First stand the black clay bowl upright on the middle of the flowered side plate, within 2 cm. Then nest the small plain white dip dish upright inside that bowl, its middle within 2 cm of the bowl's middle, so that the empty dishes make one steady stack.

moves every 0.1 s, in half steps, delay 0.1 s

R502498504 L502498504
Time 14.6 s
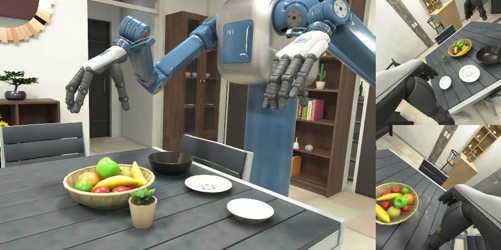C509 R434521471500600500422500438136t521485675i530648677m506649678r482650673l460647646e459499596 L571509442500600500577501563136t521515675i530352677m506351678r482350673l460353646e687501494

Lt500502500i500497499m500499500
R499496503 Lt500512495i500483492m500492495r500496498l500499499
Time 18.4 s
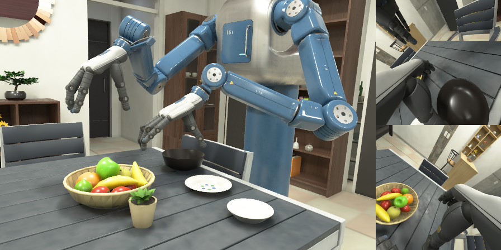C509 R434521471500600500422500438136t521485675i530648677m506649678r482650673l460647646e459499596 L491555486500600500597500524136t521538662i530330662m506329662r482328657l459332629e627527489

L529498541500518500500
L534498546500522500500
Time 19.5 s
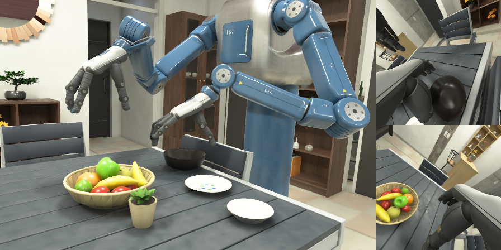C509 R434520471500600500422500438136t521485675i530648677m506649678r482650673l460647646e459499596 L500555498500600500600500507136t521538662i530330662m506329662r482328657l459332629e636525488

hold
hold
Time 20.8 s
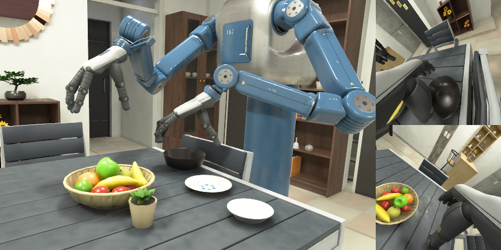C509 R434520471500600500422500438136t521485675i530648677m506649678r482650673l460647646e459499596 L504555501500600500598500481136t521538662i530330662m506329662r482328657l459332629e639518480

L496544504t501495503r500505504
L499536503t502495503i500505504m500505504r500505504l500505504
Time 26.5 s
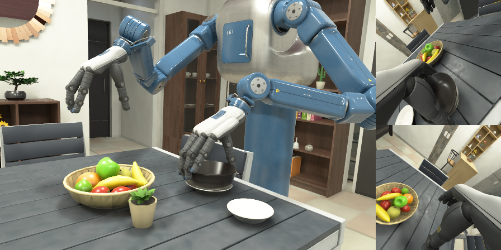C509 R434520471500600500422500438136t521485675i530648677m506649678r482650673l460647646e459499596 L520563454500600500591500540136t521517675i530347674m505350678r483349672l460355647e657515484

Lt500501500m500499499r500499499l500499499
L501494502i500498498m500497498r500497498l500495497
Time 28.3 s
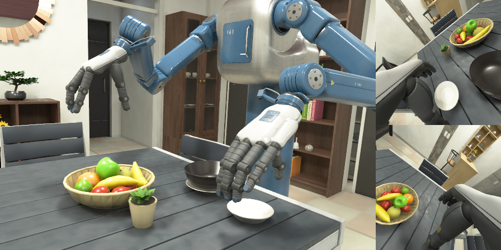C509 R435521471500600500422500438136t521485675i530648677m506649678r482650673l460647646e459499596 L543558408500600501578499562136t521531666i530336667m505335668r482335663l460339635e666501475

hold
hold
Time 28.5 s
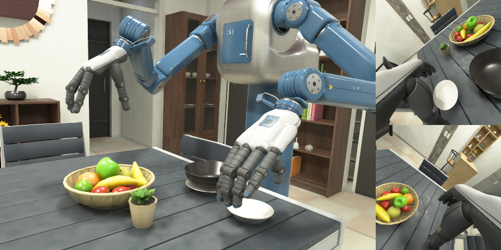C509 R434521471500600500422500438136t521485675i530648677m506649678r482650673l460647646e459499596 L543559407500600500578500563136t521531666i530336667m505335668r482335663l460339635e666502476

hold
hold
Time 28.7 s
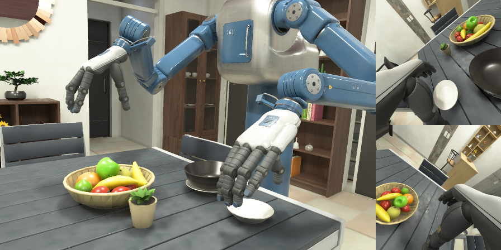C509 R435520471500600500422500438136t521485675i530648677m506649678r482650673l460647646e459499596 L543559408500600500578500563136t521531666i530336667m505335668r482335663l460339635e667502477

Li500501501
Lt500497502i501504504m501503502r500512504l500502502
Lt502490506i503510507m502507505r500559501l502531515
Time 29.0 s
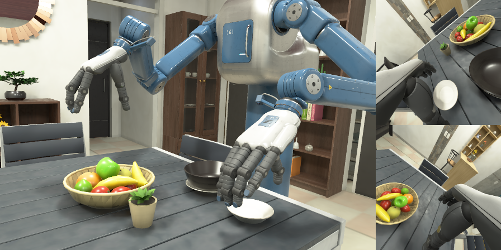C509 R435521471500600500422500438136t521485675i530648677m506649678r482650673l460647646e459499596 L543560408500600500578500563136t521531666i530337668m505336668r482336663l460339635e666502477

Lt502488508i504506505m503512508r502598466l507579508
Lt501488506i502515507m503512507r503583438l510598467
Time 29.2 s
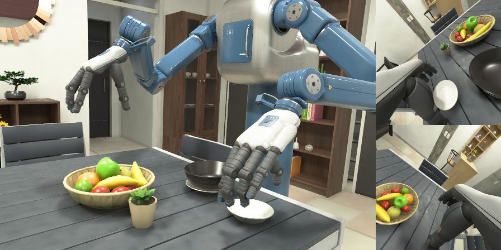C509 R435520471500600500422500438136t521485675i530648677m506649678r482650673l460647646e459499596 L543559408500600500578500563136t522525670i532343673m507340672r482379667l461361648e666502477

Lt499493503i501508503r503541441l506565437
Li500505502r502509471l504523450
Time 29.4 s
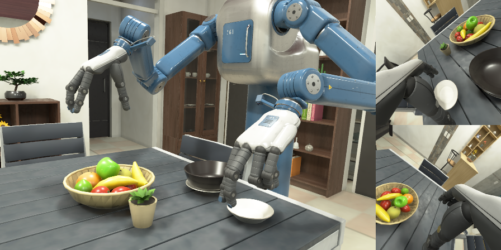C509 R435520471500600500422500438136t521485675i530648677m506649678r482650673l460647646e459499596 L543560408500600500578500563136t523518674i533350676m509349677r485439617l468438625e666502477

Lm500501501r501502491
Lr501500497l501500497
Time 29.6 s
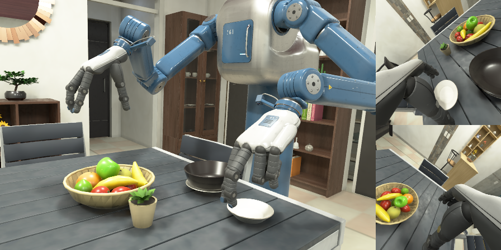C509 R435520471500600500422500438136t521485675i530648677m506649678r482650673l460647646e459499596 L543559408500600500578500563136t522515675i534351677m509350677r486443601l469445591e666502477

L499500503t500494501i500505501m500503500r500500493l500499494
L501514502t500490501i500508501m500506500
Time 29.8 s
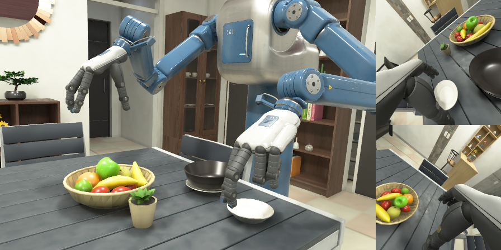C509 R435520471500600500422500438136t521485675i530648677m506649678r482650673l460647646e459499596 L543560408500600500578500563136t522515675i534351677m509351678r486443599l470445590e666502477

L503532501t500488501i500510501m500509500
L504540503t500489500i500510500m500510500
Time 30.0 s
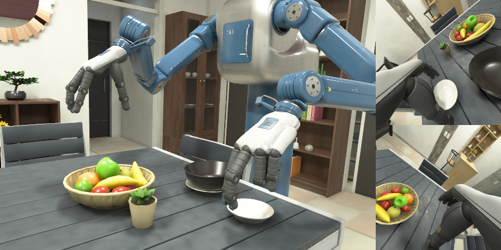C509 R434520471500600500422500438136t521485675i530648677m506649678r482650673l460647646e459499596 L543562407500600500578500563129t522507676i533358678m509355678r486443594l469445585e666503477

L501538502500500500500t500490500i500510500m500510500
L501524502t499490500i500510500m500510500
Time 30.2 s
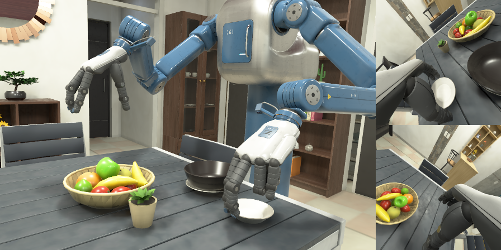C509 R434520471500600500422500438136t521485675i530648677m506649678r482650673l460647646e459499596 L543567408500600500578500563115t522500676i533366678m509362678r486443594l469445585e666504478

L501514502t499490500i500499500m500510500
Lt500498500m500511500
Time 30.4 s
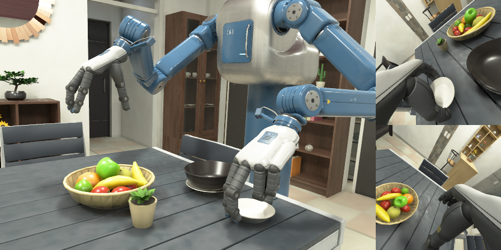C509 R434521471500600500422500438136t521485675i530648677m506649678r482650673l460647646e459499596 L543569407500600500578500563104t521495676i534370678m509368678r486443594l469445585e665506479

Lt500495500i500503500m500501500
L500498504t501485501i500510501m500505500r500499497l501500497
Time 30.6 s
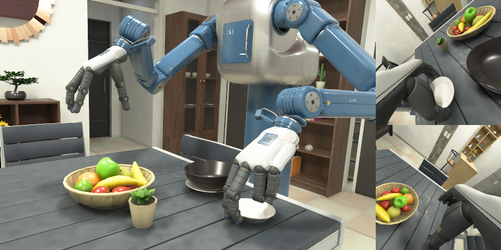C509 R435520471500600500422500438136t521485675i530648677m506649678r482650673l460647646e459499596 L543570407500600500578500563105t521495676i533367678m509371678r486443594l469445585e665506479

Lt501473499i499514500m500509499r500500496l501499496
Lt501471499i499513500m500513499r500500496
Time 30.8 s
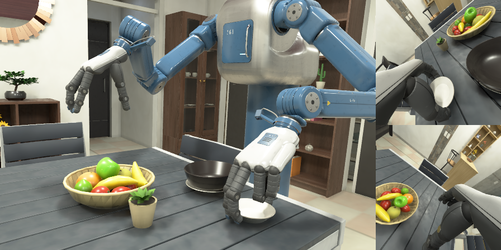C509 R435520471500600500422500438136t521485675i530648677m506649678r482650673l460647646e459499596 L544570407500600500578500563101t521493677i534370678m509370678r486443592l470444583e665506479

Lt501472498i499514500m500514499r500500496l501499496
Lr500500496
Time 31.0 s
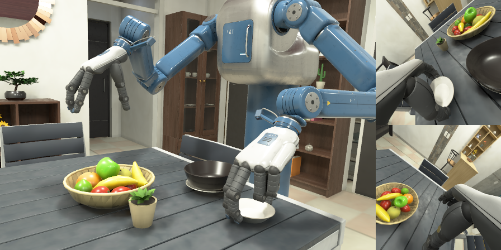C509 R435520471500600500422500438136t521485675i530648677m506649678r482650673l460647646e459499596 L543570408500600500578500563100t521492677i534371678m509370678r486443590l470444581e665506479

Lr500499496l501499497
Lr500499496l500499497
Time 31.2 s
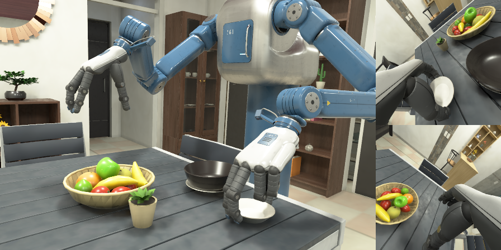C509 R435520471500600500422500438136t521485675i530648677m506649678r482650673l460647646e459499596 L543570407500600500578500563099t521491676i534371678m509370678r486443587l470443578e665506479

hold
Lr499499496l500499497
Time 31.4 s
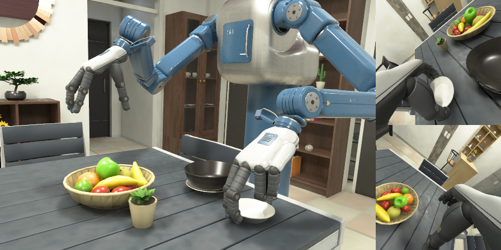C509 R435520471500600500422500438136t521485675i530648677m506649678r482650673l460647646e459499596 L543570407500600500578500563099t521491676i534371678m509370678r486442585l470442576e665506479

hold
L501496502t502472498r500499497l500499497
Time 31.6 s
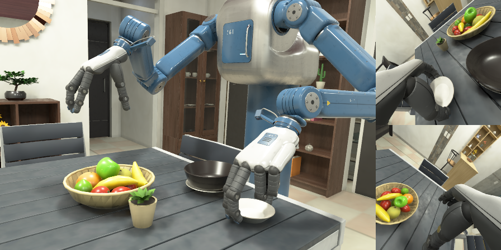C509 R435520471500600500422500438136t521485675i530648677m506649678r482650673l460647646e459499596 L543570407500600500578500563099t521491676i534371678m509370678r486442582l470442575e665506479

L501482502r500498498
L501462502
